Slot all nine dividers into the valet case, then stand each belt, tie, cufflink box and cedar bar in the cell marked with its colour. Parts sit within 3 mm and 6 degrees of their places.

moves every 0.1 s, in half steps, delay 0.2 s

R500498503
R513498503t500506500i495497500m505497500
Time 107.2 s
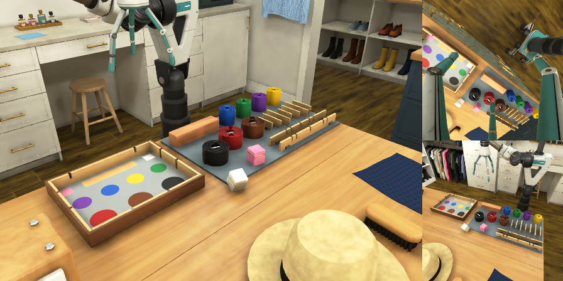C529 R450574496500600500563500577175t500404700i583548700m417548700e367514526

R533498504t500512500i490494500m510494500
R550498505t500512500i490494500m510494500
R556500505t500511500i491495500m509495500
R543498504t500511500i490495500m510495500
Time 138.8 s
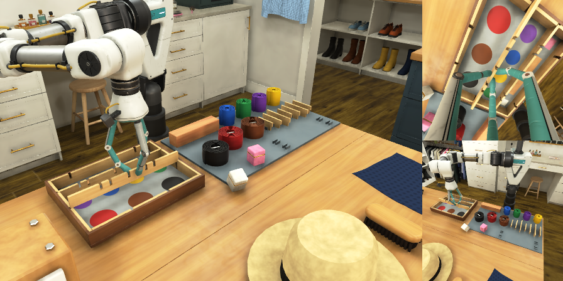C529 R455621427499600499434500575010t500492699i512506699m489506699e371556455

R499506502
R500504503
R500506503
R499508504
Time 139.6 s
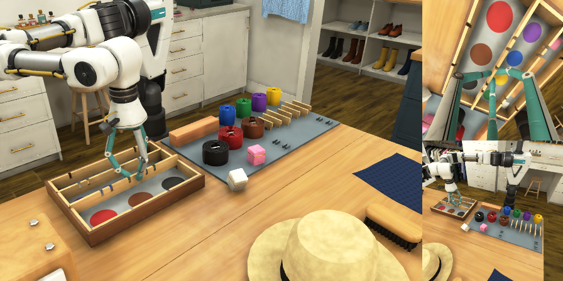C529 R455625427501600501434500575010t500492699i512506699m489506699e369557455

R499510504
R497508503
R499504502
hold
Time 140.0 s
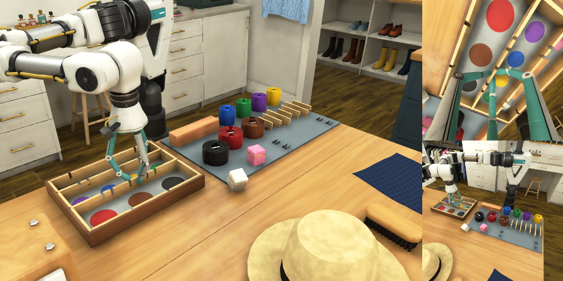C529 R455628427501600501434500575010t500492699i512506699m489506699e369557455

hold
Rt500507497i500501500m500501500
R500500503t500501500i500500501m500500501
Rt500499500i501500500m499500500
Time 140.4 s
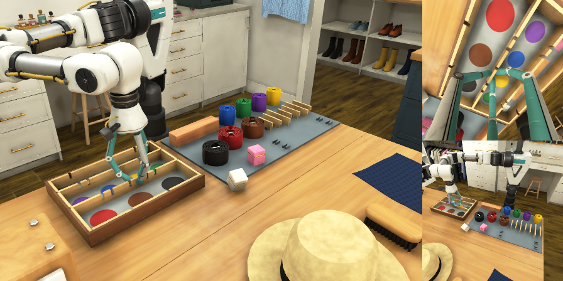C529 R455628427502600501434500575010t500492699i512506699m489506699e369557455

R499496504t500498501i502499500m498499500
Rt500498500m497500500
R500490503t500497500i503500500m497500500
R502472504t500491500i505503500m495502500
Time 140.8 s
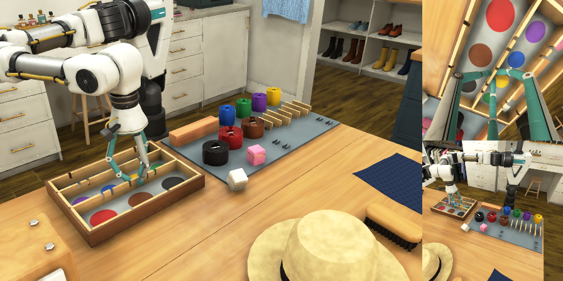C529 R455628427501600501434500575013t500490700i512507699m488508700e369557455

R507452511t500493499m497502499
R531442531500492500500t500496500m499501500
R559442554499484502500i499500500
R584456574499474502500i497499500
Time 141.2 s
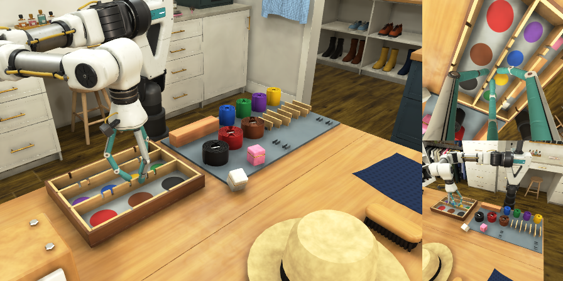C529 R455624427502600501434500575025t500483700i517510699m483509700e370557455

R595472586499468502500
R600486590500464500500
R601492591500462500500
R601496591501460498500
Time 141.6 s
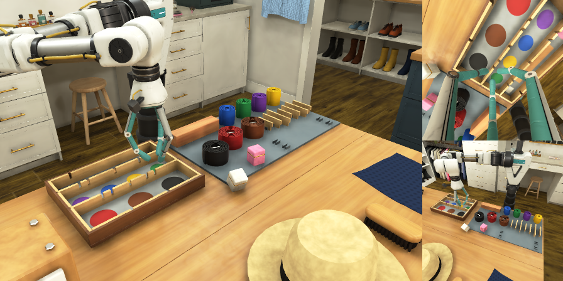C529 R468617438501600500425500566024t500482700i516509699m484509700e380554450

R601496591501460498500
R600498590500462500500
R600498590500462500500
R600498590500462500500
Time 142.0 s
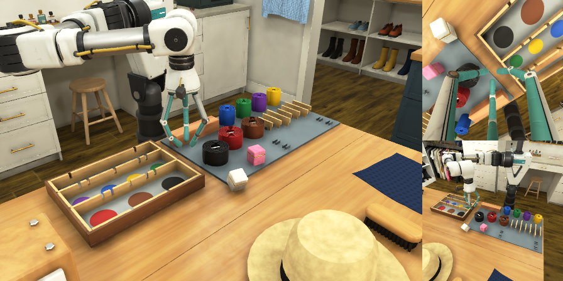C529 R486616454501600501411500545023t500482700i515509699m484509700e398551445

R600498590501462498500
R601496591500462497500
R601496591500462497500
R600498590498462499500
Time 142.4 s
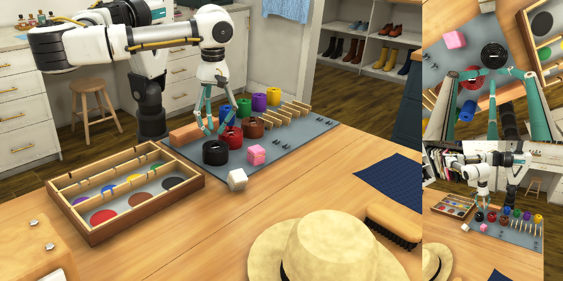C529 R504616470500600501403500523023t500482700i515509699m484509700e420550443

R598498591500462500500
R598498591500462500500
R600498590500462500500e610428546
R600498590500462497500
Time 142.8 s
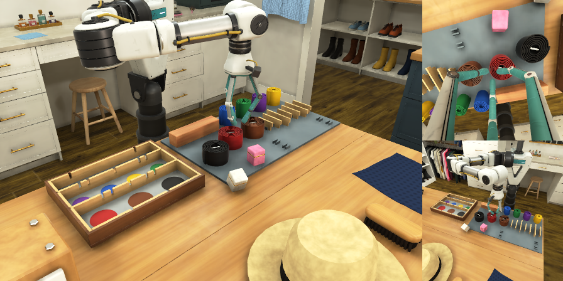C529 R520616484500600500400500502023t500482700i515509699m484509700e443549446

R601494588500462497500
R598498591500462497500
R601500588500462500500
R600498590498462499500
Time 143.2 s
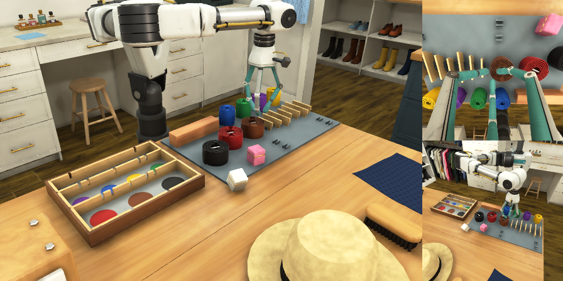C529 R540616503500600500403500475023t500482700i515509699m484509700e465540456

R600496590500462497500
R600498590500462497500
R598502589501462498500
R595506586498468499500
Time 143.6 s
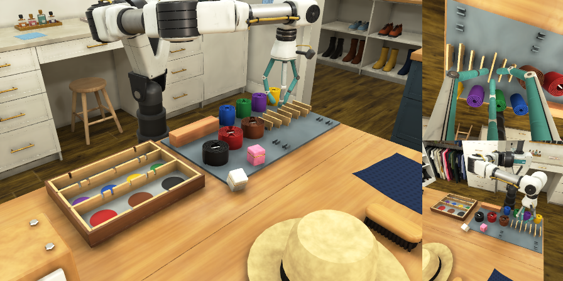C529 R558616518499600500412499453023t500482700i515509699m484509700e484541471

R587510580500474497500
R566520562
R541530539
R519524518
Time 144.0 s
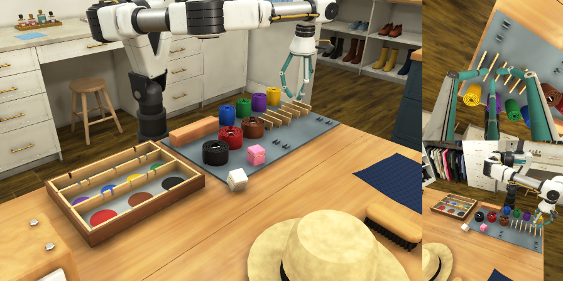C529 R574617532499600500422499437023t500482700i515509699m484509700e499543489

hold
hold
hold
hold
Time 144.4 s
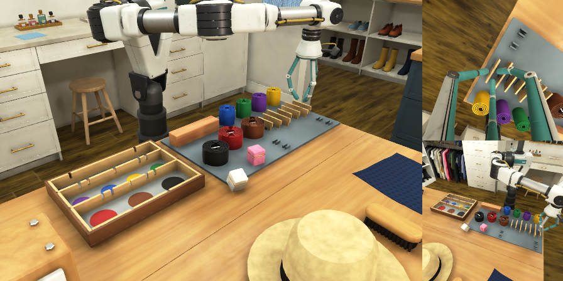C529 R581621539500600500425500434023t500482700i515509699m484509700e503546495

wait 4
R497500503
hold
hold
hold
R497512503
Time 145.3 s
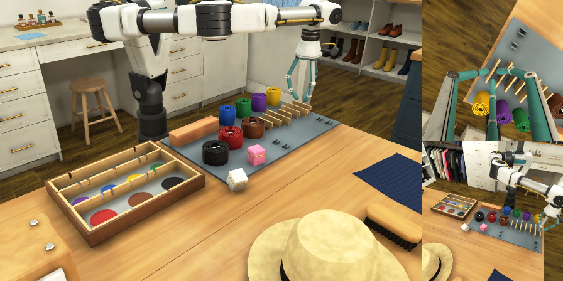C529 R581621539500600500425500434023t500482700i515509699m484509700e503546495

R496526505499498502500
R496534505
R499532504
R500520503
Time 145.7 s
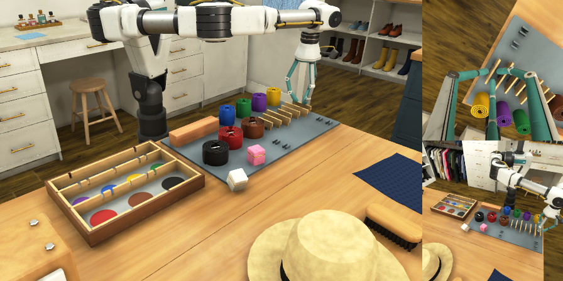C529 R581625539500600500425500433023t500482700i515509699m484509700e503547495

hold
hold
hold
Rt500511500i496498501m505497500
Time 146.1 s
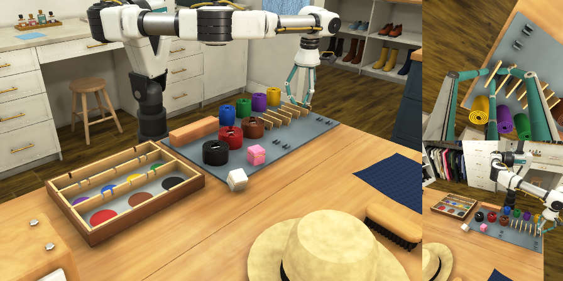C529 R581628539500600500426500433023t500482700i515509699m484509700e503550495

Rt500514498
Rt500515496i497498500
Rt500515495
Rt500518493i498496499m502497499
Rt500518492i497494498m503495498
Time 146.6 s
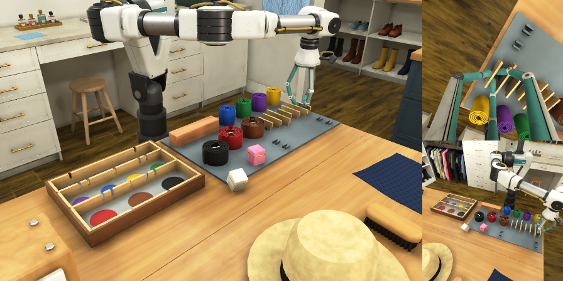C529 R581628539500600500426500433011t500493699i512508700m488508700e503550495

Rt500519491i496490497m503491497
Ri496487496m503488496
Ri495484496m504485496
Ri495481496m504482496
